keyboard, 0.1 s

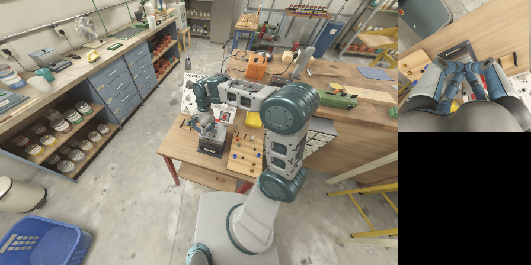R 20 558 436, 0 100 0, -2 0 100, 10, tips 0 -15 157, 14 0 156, 0 14 156, -14 0 156. Base. Camera 749, 0 80 60, 100 0 0

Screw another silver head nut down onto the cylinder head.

> q12
